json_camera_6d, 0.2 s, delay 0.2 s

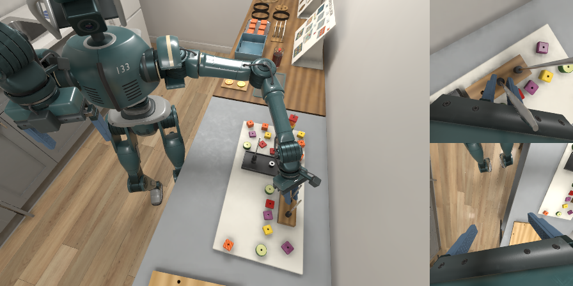R -302 -9 462, 1 58 81, 98 -15 9, 110. L 274 199 746, 22 82 53, -86 42 -28, 22. Base. Camera 1659, -1 -58 -81
{"right": {"position": [-0.302, -0.009, 0.462], "rotation": [-0.179, -0.800, 0.573, 0.984, -0.153, 0.094], "gripper": 0.110}, "left": {"position": [0.274, 0.199, 0.746], "rotation": [0.450, 0.391, -0.803, -0.865, 0.416, -0.282], "gripper": 0.022}, "base": [0.000, 0.000, 0.000]}

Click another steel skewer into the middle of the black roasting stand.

{"right": {"position": [-0.302, -0.009, 0.462], "rotation": [-0.179, -0.800, 0.573, 0.984, -0.153, 0.094], "gripper": 0.110}, "left": {"position": [0.274, 0.199, 0.746], "rotation": [0.450, 0.390, -0.803, -0.864, 0.416, -0.282], "gripper": 0.000}, "base": [0.000, 0.000, 0.000]}
